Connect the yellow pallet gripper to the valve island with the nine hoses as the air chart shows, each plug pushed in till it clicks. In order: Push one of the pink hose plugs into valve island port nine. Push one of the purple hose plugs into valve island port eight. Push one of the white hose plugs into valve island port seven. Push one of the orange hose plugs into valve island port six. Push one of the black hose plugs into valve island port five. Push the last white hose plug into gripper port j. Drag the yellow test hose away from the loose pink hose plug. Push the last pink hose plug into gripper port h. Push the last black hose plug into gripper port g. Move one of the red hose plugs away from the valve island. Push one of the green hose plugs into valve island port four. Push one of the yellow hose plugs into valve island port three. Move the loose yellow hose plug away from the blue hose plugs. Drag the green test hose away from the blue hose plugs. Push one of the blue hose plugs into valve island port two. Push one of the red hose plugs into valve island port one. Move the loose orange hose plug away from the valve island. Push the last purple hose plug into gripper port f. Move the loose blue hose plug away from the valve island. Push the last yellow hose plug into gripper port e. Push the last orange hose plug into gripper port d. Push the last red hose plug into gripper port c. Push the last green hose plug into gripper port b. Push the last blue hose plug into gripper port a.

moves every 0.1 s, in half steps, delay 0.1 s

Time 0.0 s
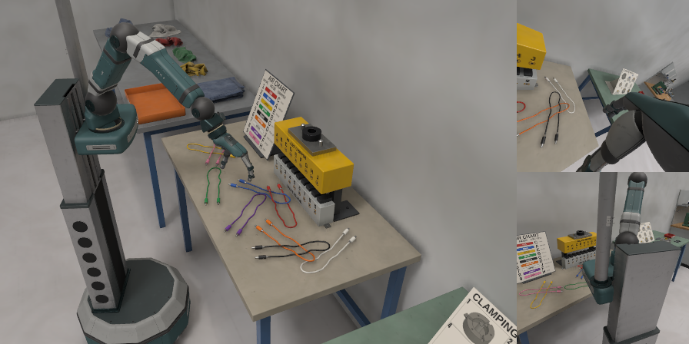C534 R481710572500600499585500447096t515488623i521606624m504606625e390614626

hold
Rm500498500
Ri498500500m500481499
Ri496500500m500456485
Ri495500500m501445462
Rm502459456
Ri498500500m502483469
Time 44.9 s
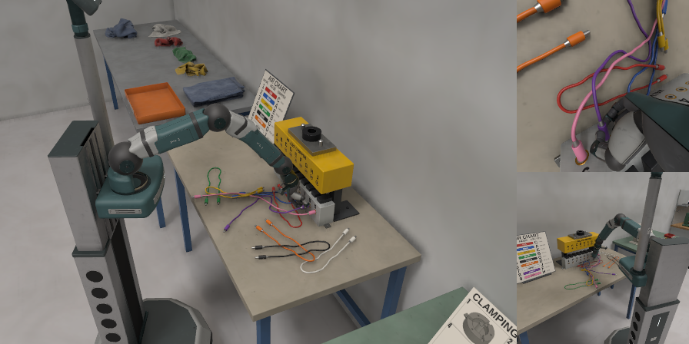C534 R549795627572562468469570564002t519535605i519558607m507545562e463679607

R524492508
R524492510
R520492509
R520492509t500519489
hold
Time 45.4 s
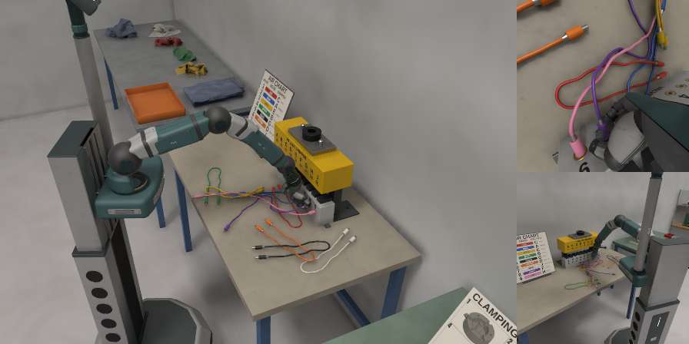C534 R551794627572562468468570564001t521535605i519558607m507545562e464681608

R511494504
R507494503
R502496502
R500496500
hold
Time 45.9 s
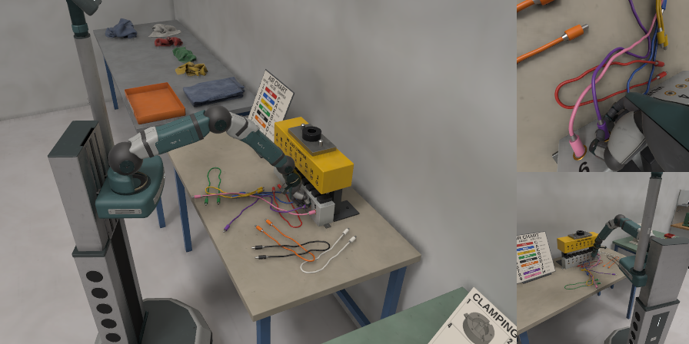C534 R551794627572561468469570564001t520535605i519558608m507545562e463680608

hold
R500500500500500500500
hold
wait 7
R500500500t500510495i501489494
Rt501500500i500499500
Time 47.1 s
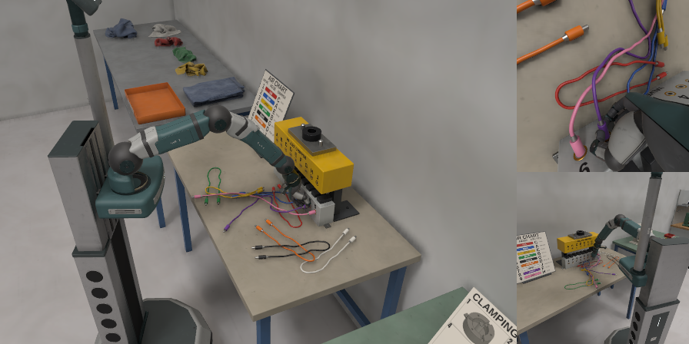C534 R550794627572561468469570564002t519535605i518558608m507545562e463680608

Rt500498500i500502500
Rt500496502i500504500
Rt499491500i500509499m500499503
Rt497491500i499510499m500499506
Rt498495500i499506500
Rt498499500i499501500m499500506
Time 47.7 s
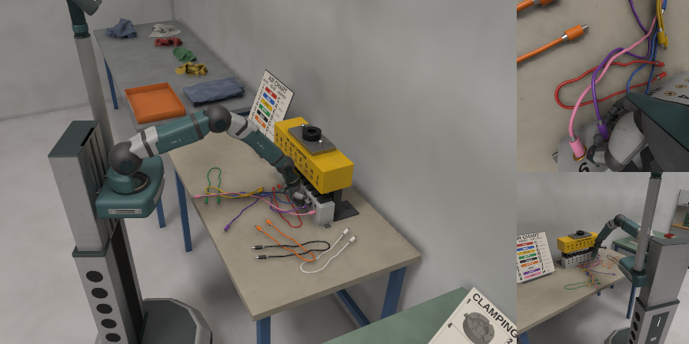C534 R550794627572561468469570564016t518525606i518568607m507544567e463680608

R492494503m499500505
R483482507500498500500t500501500i500499500m500499505
R468468505
R455458499500498500500
R444452489m500500501
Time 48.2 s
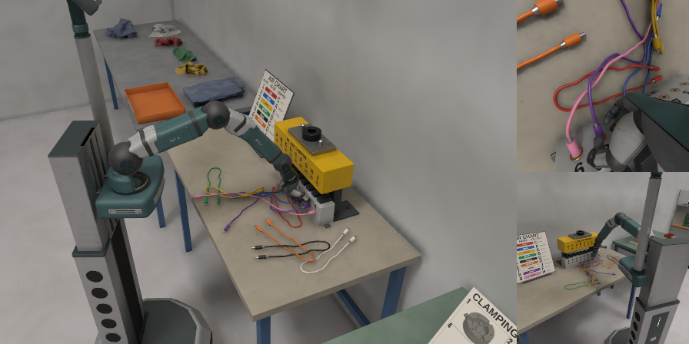C534 R546790628573561469468570564015t517526606i517568607m506543574e460671608

R438450481
R436448478500500500500
R435446474
R441450473
R452460475
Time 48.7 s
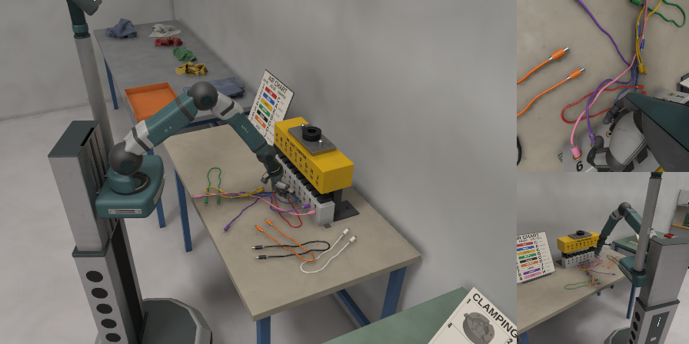C534 R531777624573561470468570564015t517526606i517568607m506543574e452655605

R469474483
R487488492
hold
R502502498
hold
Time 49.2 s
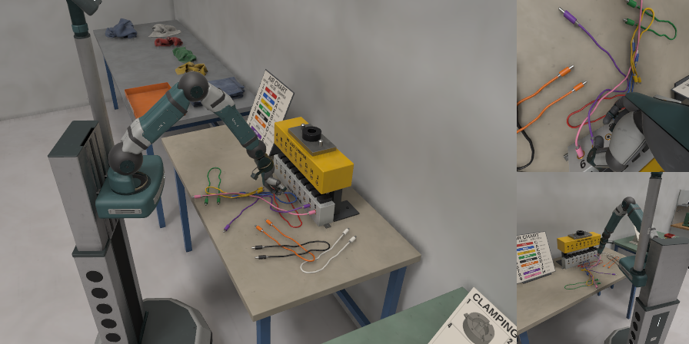C534 R523771621573561469468570564015t517526606i517568607m506543574e446647603

R500500498
hold
R500498500
Re493504497
Re489508496
Re485512494
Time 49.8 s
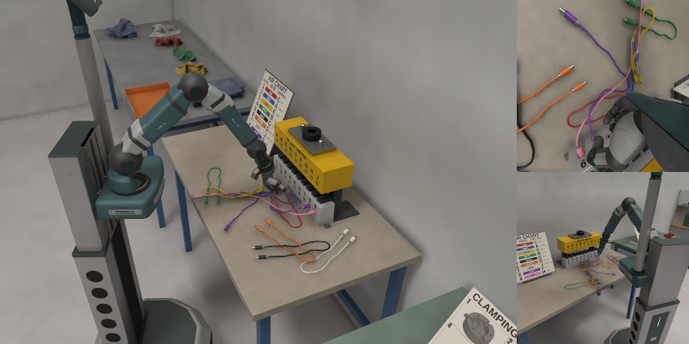C534 R523772621573561469468570564015t517526606i517568607m506543574e445648603

Re483512493
Re481516493
Re478518491
Re478520491
Re478520491
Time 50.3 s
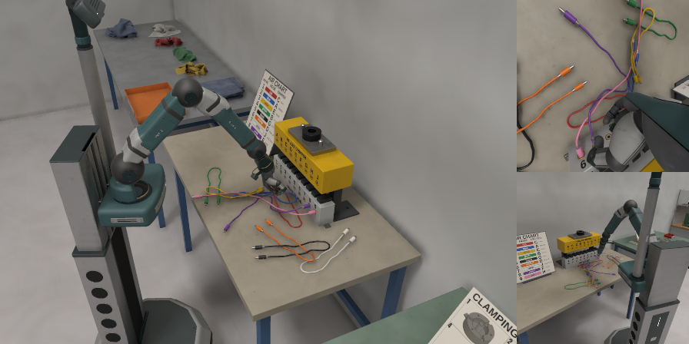C534 R523771621573561469468570564015t517526606i517568607m506543574e440653601

Re483518493
Re485516494
Re489514496
hold
Re496506499
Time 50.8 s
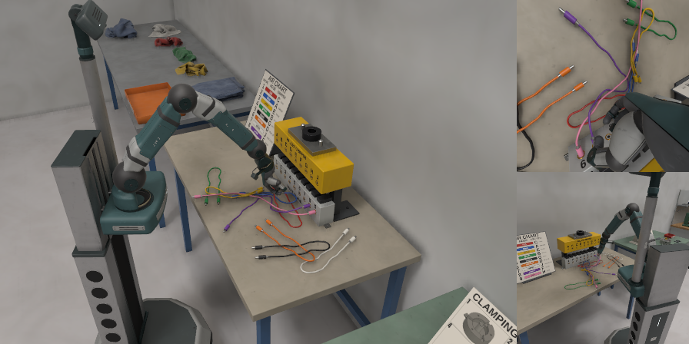C534 R523771621573561469468570564015t517526606i517568607m506543574e436656599

hold
hold
hold
hold
R495492491506514501500
R489480479512530502500
